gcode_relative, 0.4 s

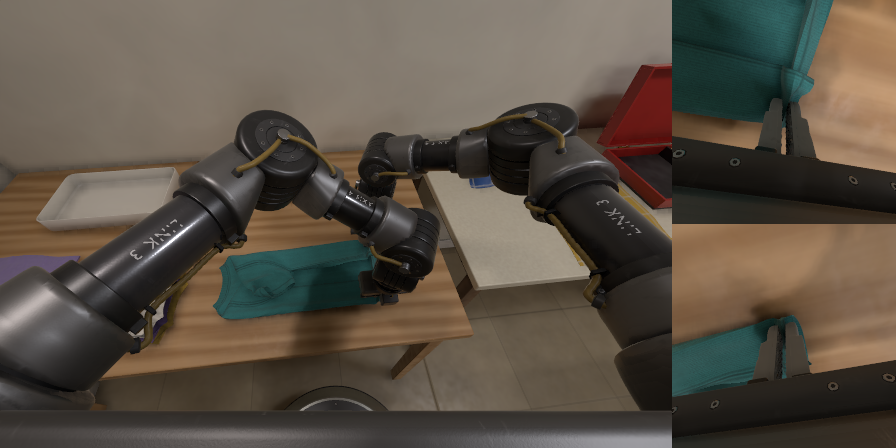R 551 -90 20, 0 0 -100, 11 -99 0, 6. L 403 -104 22, 21 2 -98, 11 -99 0, 6. Base. Head 0 52. Camera 126 0 647, 61 0 -79, 0 -100 0

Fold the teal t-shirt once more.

T1 G91 G1 X-1.5 Y3.0 Z19.2 A0.0 B0.0 C-1.5 S0.0
T2 G91 G1 X-2.1 Y8.5 Z21.7 A0.4 B0.0 C-1.9 S6.1
